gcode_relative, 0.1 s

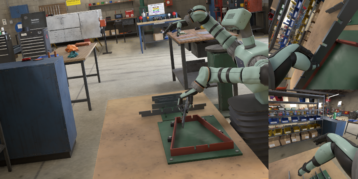R 503 -42 431, 54 51 -67, 75 -66 10, 81, tips 13 -10 103, 18 89 104, 3 90 105. L 488 370 102, 14 22 -97, -98 18 -10, 1, tips 13 -34 104, 17 -47 105, 3 -48 105. Base. Camera 587 1932 646, 8 -96 -25, -99 -5 -13

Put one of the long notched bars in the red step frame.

T2 G91 G1 X-2.7 Y13.1 Z-0.4 A0.1 B0.1 C3.0 S0.0
